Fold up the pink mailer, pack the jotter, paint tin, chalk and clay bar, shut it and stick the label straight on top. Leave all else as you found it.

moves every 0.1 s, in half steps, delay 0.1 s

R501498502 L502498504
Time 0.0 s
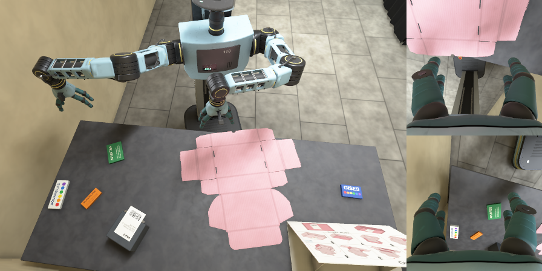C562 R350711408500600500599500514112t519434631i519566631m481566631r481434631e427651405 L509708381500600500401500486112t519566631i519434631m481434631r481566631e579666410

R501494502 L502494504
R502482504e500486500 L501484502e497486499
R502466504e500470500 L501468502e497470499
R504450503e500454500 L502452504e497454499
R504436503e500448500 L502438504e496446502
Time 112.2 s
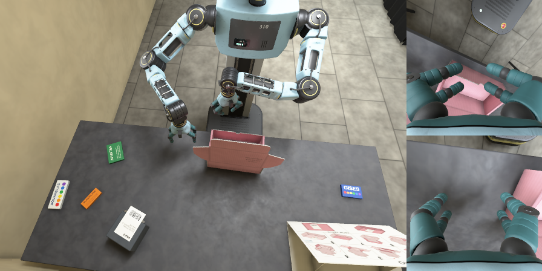C562 R470738378501600500600499499090t518447631i519553631m481553632r481447631e439690447 L521728406500600500594500533034t519525609i519476609m481475609r481525609e597684400

R502498504 L504500505
hold
hold
R502498504
hold
hold
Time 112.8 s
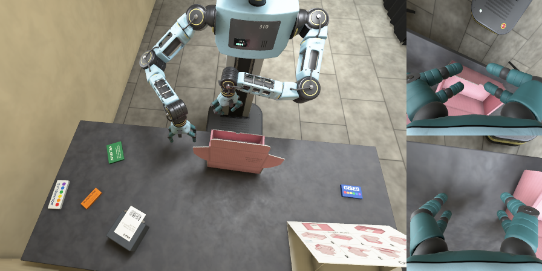C562 R470738378501600500600499499090t518447631i519553631m481553632r481447631e439690448 L521728407500600500594500533034t519525609i519476609m481475609r481525609e597684400

hold
Lt500501503i500498503m500499503r500502503
Lt500510512i500489512m500490512r500511512
Lt500523519i500474520m500475520r500525520
Lt500531517i500465518m500465518r500534518
Lt500529509i500471510m500470510r500529510
Li500481503m500481503r500519503
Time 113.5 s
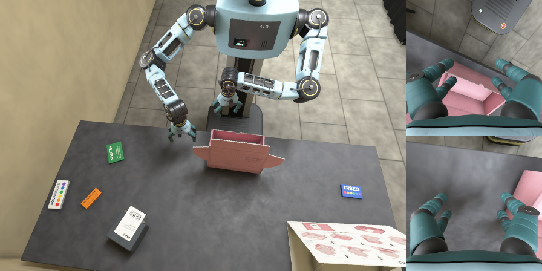C562 R470738378501600500600499499090t518447631i519553631m481553632r481447631e439690448 L521728407500600500594500533079t519548629i519453628m481453628r481547628e597684400

Lt500508500
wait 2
Rt500499500i500501500m500501500r500499500
Rt500496500i500504500m500505500r500496500
Rt500492500i500509500m500509500r500491500
Rt500489500i500511500m500511500r500489500
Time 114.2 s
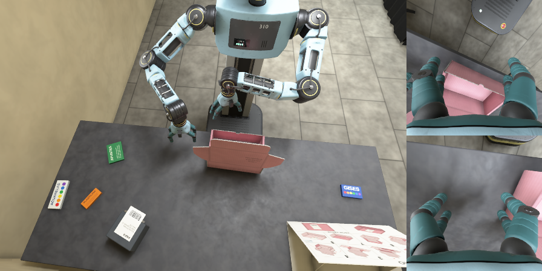C562 R470738378501600500600499499095t518444631i519555631m481556632r481445631e439690448 L521728407500600500594500533112t519566631i519434631m481434631r481566631e597684400

Ri500509500m500509500r500491500
hold
hold
hold
hold
B501498500
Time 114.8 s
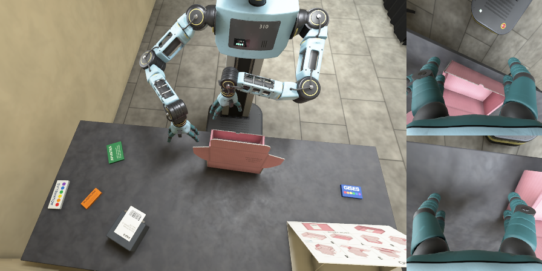C562 R470738378501600500600499499112t518434631i519566631m481566632r481434631e439690448 L521728407500600500594500533112t519566631i519434631m481434631r481566631e597684400

B503494500
B506487499
B509480499
B512474499
B515468498
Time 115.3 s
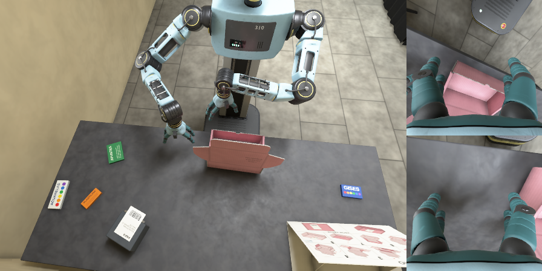C562 R462738375500600500600500499112t518434631i519566631m481566632r481434631e430690445 L513728404500600500594501533112t519566631i519434631m481434631r481566631e588684397

B518462497
B520456498
B522451498
B524447497
B526444497
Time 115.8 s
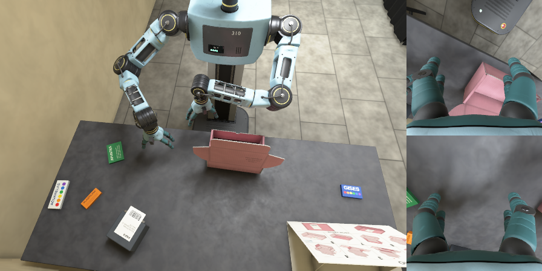C562 R438738369500600500600500498112t518434631i519566631m481566632r481434631e410690440 L490728397500600500595500532112t519566631i519434631m481434631r481566631e568684391

B527441497
B528439497
B529437496
B529436496
B529436497
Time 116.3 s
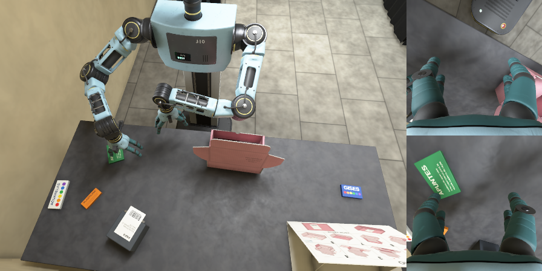C562 R402738360501600500600499496112t518434631i519566631m481566632r481434631e376690431 L453728387500600500595500531112t519566631i519434631m481434631r481566631e533684380

B529437497
B529438497
B528440497
B526443497
B524447497
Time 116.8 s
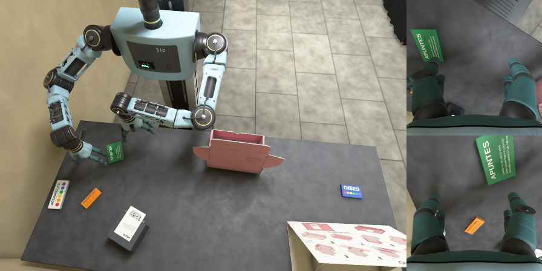C562 R365738350501600500600499495112t518434631i519566631m481566632r481434631e339690422 L417728377500600500595500530112t519566631i519434631m481434631r481566631e496684369

B522451497
B520456497
B518461498
B516467499
B513473499
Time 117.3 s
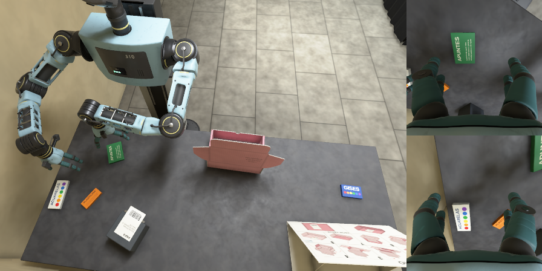C562 R337738344501600500600499494112t518434631i519566631m481566632r481434631e311690416 L390728371500600500596500529112t519566631i519434631m481434631r481566631e467684361

B510479499
B507485499
B503492499
hold
hold
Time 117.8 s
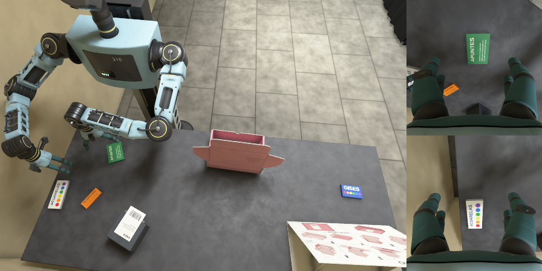C562 R328738342501600500600499494112t518434631i519566631m481566632r481434631e300690413 L380728368500600500596500529112t519566631i519434631m481434631r481566631e456684358

hold
hold
hold
hold
hold
